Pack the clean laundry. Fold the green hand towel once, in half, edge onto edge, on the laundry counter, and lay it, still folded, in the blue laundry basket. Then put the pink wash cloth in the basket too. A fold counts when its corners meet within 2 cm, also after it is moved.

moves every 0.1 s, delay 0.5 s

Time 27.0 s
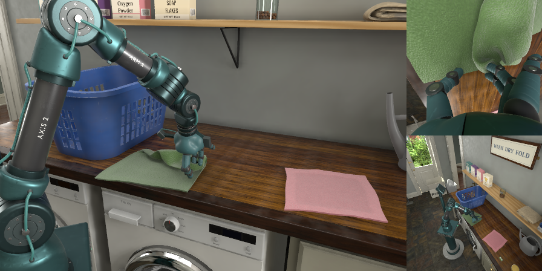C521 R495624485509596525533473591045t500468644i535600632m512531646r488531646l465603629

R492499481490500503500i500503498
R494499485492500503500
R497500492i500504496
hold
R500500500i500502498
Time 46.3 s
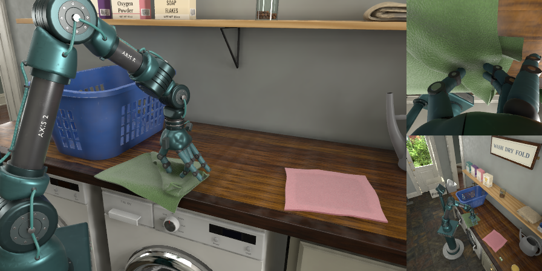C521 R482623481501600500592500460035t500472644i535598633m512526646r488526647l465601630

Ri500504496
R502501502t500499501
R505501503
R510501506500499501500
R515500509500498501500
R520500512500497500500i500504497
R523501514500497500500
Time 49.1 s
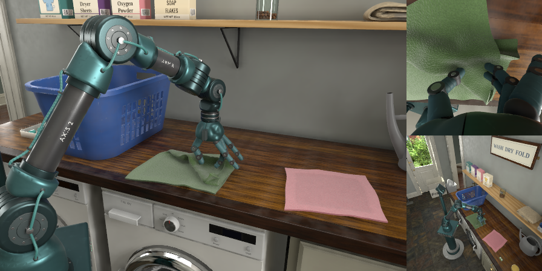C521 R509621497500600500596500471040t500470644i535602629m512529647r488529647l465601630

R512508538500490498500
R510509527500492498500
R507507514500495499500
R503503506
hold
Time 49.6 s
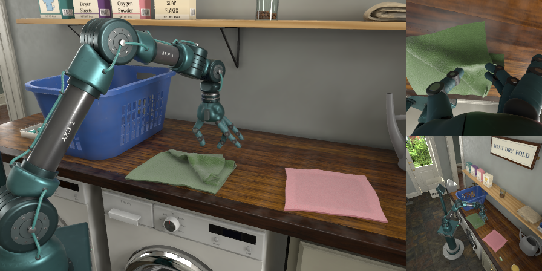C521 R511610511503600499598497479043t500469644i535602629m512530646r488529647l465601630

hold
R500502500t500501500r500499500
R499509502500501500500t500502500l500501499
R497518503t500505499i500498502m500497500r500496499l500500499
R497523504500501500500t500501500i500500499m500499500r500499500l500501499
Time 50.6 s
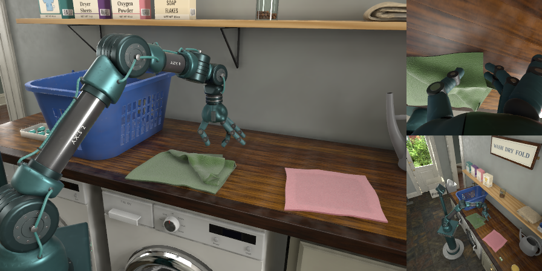C521 R515617524505600499599495490040t500470644i535602629m512529646r488528647l465600631

Ri500501499
hold
R500500500
R500502500
R500504500
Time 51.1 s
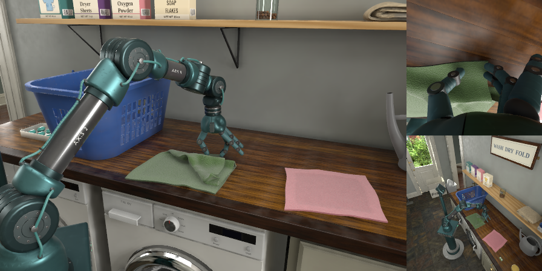C521 R514626525505600499599495489039t500471644i535602630m512528646r488528647l465602629

R500505500
R500505500
R500504500
R500503500t500501500m500499500r500498500
Rt500504500m500495500r500495500
hold
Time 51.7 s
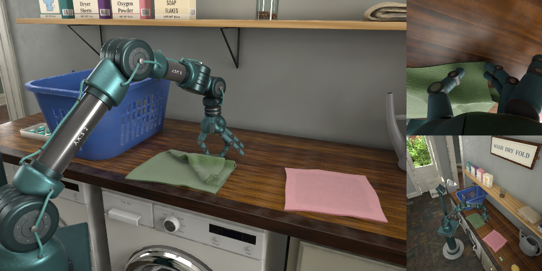C521 R514627525505600499599495489039t500471644i535603629m512528646r488528647l465603629

Rr500495500
Rt500505500m500496500r500495500
Rm500496500r500495500
Rt500504500m500496500r500495500
Rt500504500m500495500r500494500
Rt500504500
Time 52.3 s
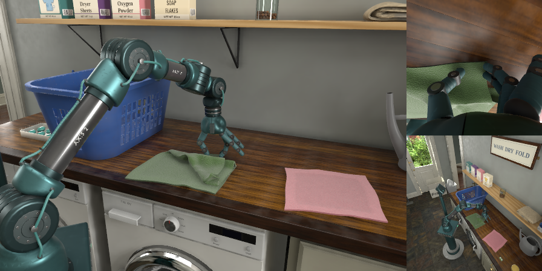C521 R514627525505600499599495489035t500472644i535603629m512525646r488525647l465603629

Rt500504500m500495500r500494499
Rt500504500m500495500r500493499
Rt500504500m500495500
Rt500504500m500495500r500493499
Rt500505500m500495500r500498499
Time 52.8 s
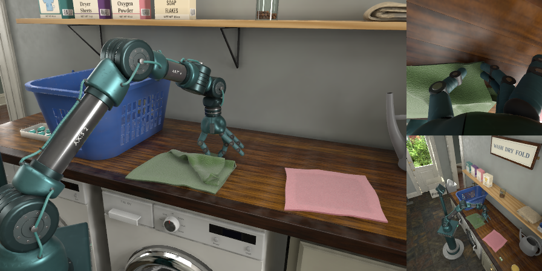C521 R514627525505600499599495489027t500475644i535603629m512520646r488520647l465603629

R500503500m500495500
Rt500500501m500495500
Rt500499500m500494500
Rm500493499r500499500
Rm500493499
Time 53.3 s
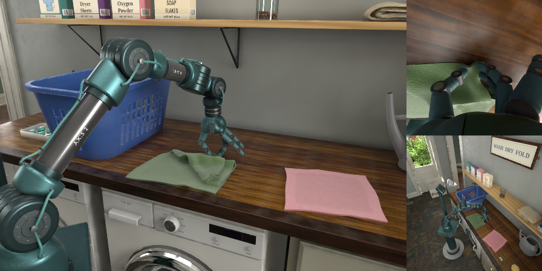C521 R514627525505600499599495489019t500478644i535603629m512513647r488517647l465603629

Rm500493499
Rm500493499
Rt500505499i500499501m500495498r500496499l500499501
Rt500515495i500495504m500489494r500488496l500494505
R499503500t500523490i500494505m500482489r500482492
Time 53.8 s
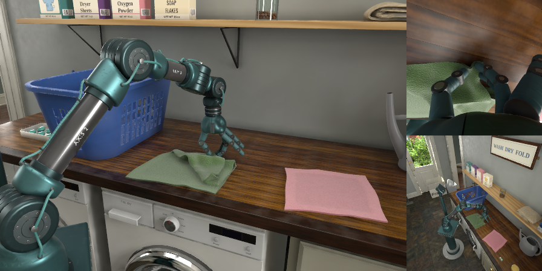C521 R514627525505600499599495489015t500478644i535603629m512508647r488516647l465603629

Rt500525489i500494505m500481489r500483492l500494505
Ri500494505l500494505
Ri500494505m500484492r500492497l500494505
Ri500493505l500493505
Ri500493504l500493504
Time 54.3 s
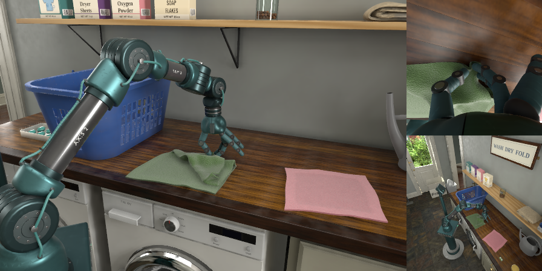C521 R514627525505600499599495489008t500480644i535600631m512503646r488511645l465600631

Ri500496503m500483491l500494504
R499499499i500495503l500494504
R496489498501498500500i500494503l500493504
R492476496502495499500t500521490i500498501l500496502
R485464492503490497500i500498501
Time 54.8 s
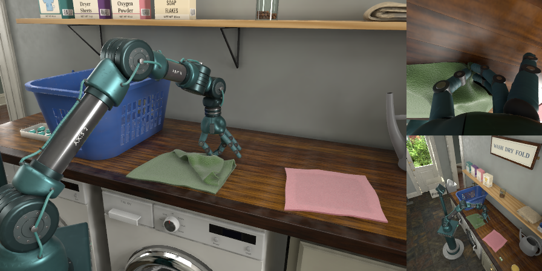C521 R514627525505600499599495489000t500484643i535591638m512501645r488503642l465591638

R477462489502486496500i500497502l500498501
R468463485502481495500i500497502
R463469482501478495500i500498501r500492496
R460475480501476496500m500482491
R459482479500475497500i500501499l500499500
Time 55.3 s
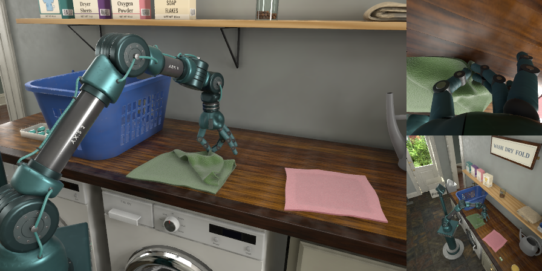C521 R512621524506600502600494494000t500484643i535584642m512501645r488503642l465582643

R458488479500474497500i500499500
R460492481500476498500l500499500
R469495484499481499500i500498501l500498501
R479498489499487500500t500520490i500497501m500481490r500492496
R490500495
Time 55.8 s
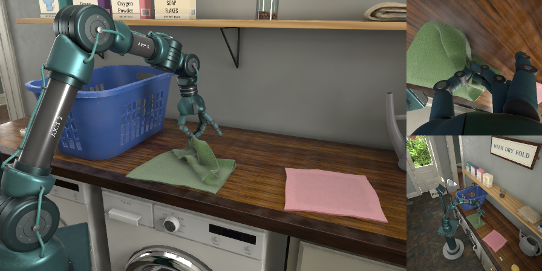C521 R494604515513599509594485530000t500485643i535582644m512502645r488503642l465581644

R497500499500498501500
hold
hold
hold
hold
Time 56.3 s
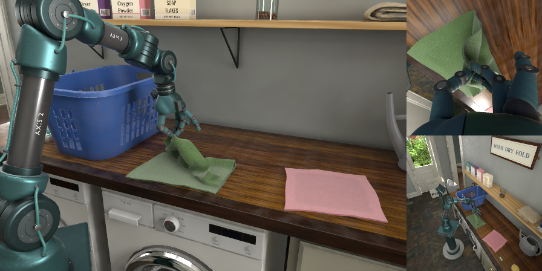C521 R478601507512598512578483560000t500486643i535579645m512502646r488503642l465578645

hold
hold
hold
hold
hold
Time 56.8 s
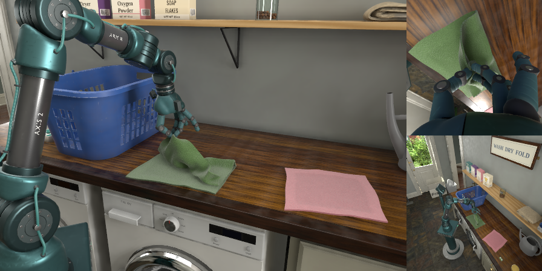C521 R477601507512599513578483561000t500486643i535578645m512502646r488503642l465578645

R489502496500495500500
R477504492500488500500
R466508488501483500500
R462512486501480501500
R463517485501479501500
R466523485501480502500
R471530487501483502500
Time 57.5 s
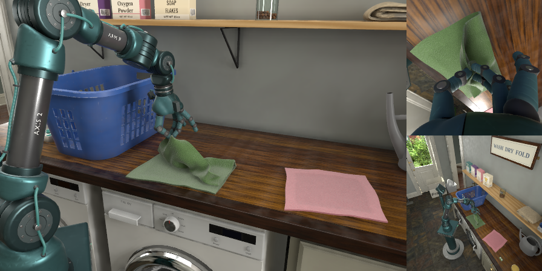C521 R475602506511599513575483564000t500486643i535578645m512502646r488503642l465578645

R477534490501486502500
R486530493501491502500
R492523496500495501500r500492496
R497512498
R499505500
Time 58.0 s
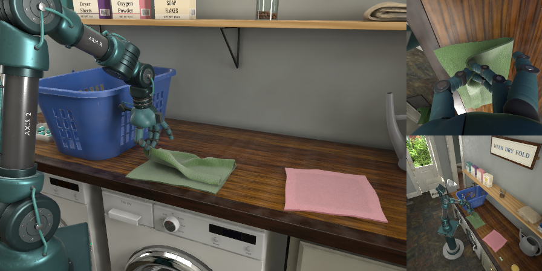C521 R455612498503598518546483587000t500486642i535578645m512502646r488503642l465578645

hold
hold
hold
hold
Rt500519491m500481490r500492497
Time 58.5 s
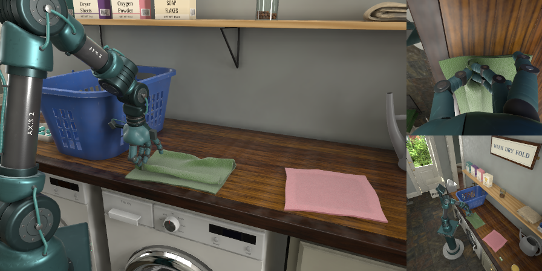C521 R450622496500598519538483591000t500486642i535578645m512502646r488502642l465578645

Rt500510495i500507496m500493495r500501500l500507496
Rt500494500i500514492m500513500r500516503l500514492
Rt500484502i500519489m500521500r500524504l500522486
Rt500480503i500517489m500522501r500526504l500518487
Ri500513491m500520501l500512491
Rt500491501m500511501r500507501
Rm500505500
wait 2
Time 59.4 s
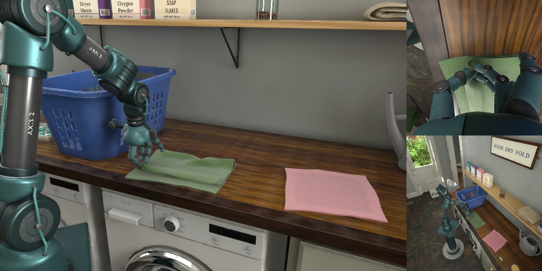C521 R450622496500598518538483591010t500484642i535590638m512511646r488514645l465591638

hold
hold
R502499500497499500500t500498500m500502500r500501500
R504498500495499500500t500495500m500505500r500505500
R504498500494499499500t500491500m500508500r500508500
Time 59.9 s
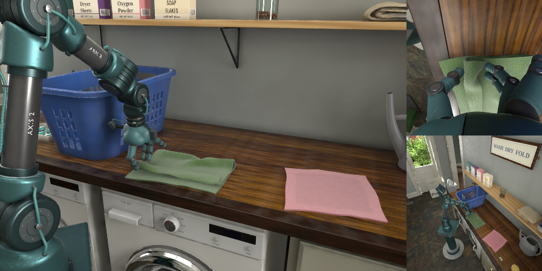C521 R450622496500598518538483591042t500469645i535602629m512529647r488529647l465603629

R504498500493499499500m500508500r500508500
R503498500493499500500
R503499500494499500500
R502501500495499500500m500501500
R503503500494499500500
R503505500495500501500
R502506500495500502500
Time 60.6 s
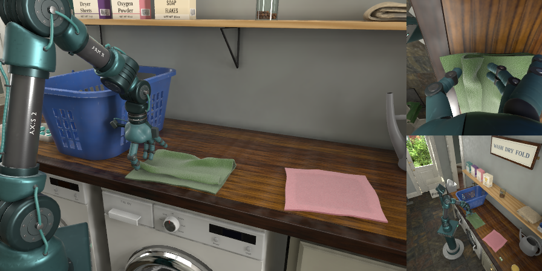C521 R452622496501599510536490593054t500463645i535603629m512535647r488535647l465603629

R501506498496500502500
R500506496497500501500
R498503493498500500500
R496501490
R495500490
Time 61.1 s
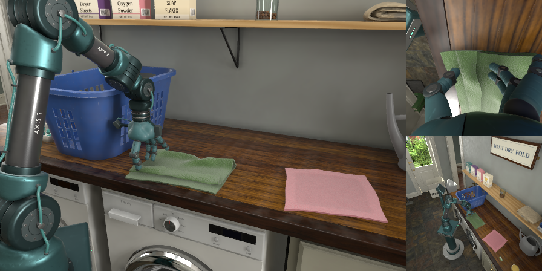C521 R453622496500600500535500594059t500460645i535603629m512538647r488538647l465603629

R496499490
R496497490
R496495489
R495493489
R495493489
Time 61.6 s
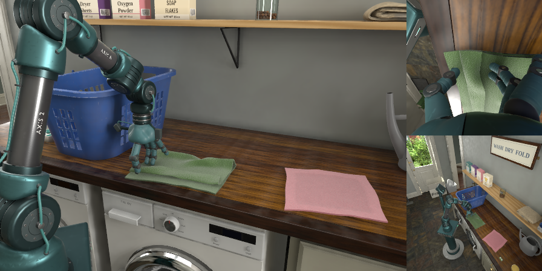C521 R453625493498600495535505593060t500460645i535603629m512538647r488538647l465603629

R495495488
R495497487
R494499485
R493501484
R494503484
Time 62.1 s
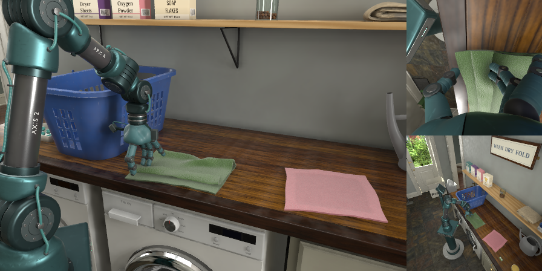C521 R450623487498600495535505593060t500460645i535603629m512538647r488538647l465603629

R495503484
R496503484
R497502485
R499501491
R500501497
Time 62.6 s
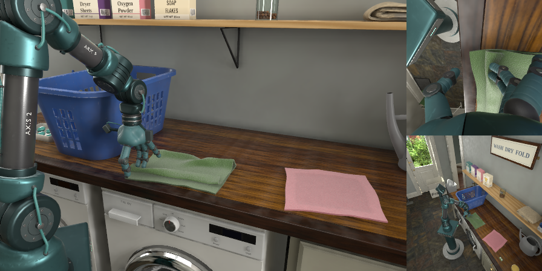C521 R447621480498600495535505593060t500460645i535603629m512538647r488538647l465603629

hold
hold
hold
hold
hold
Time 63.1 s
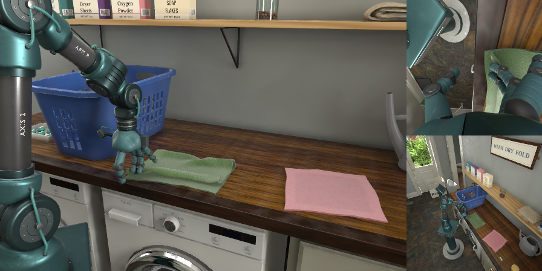C521 R446623473498600495535505593059t500460645i535603629m512538647r488538647l465603629

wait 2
R500490502
R501481506
R504480514
R507486522
R509493527
R509498528
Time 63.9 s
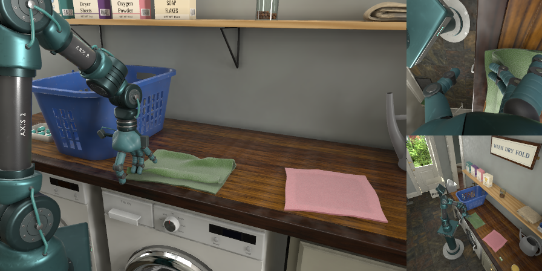C521 R446623473498600495535505593059t500460645i535603629m512538647r488538647l465603629

R510504526
R510508523
R510509520
R508507516
R504504509
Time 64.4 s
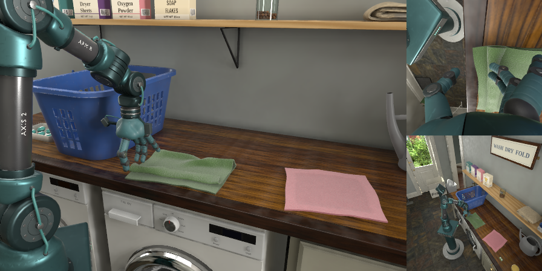C521 R448615481498600495535505593059t500460645i535603629m512538647r488538647l465603629

R501502503
hold
hold
R496506500
R491512501
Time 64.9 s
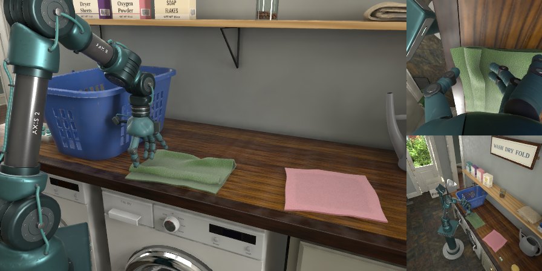C521 R453618493498600495535506593059t500460645i535603629m512538647r488538647l465603629

R489515500
R489512497
R491507494
R493502492
R495500490
R495500489
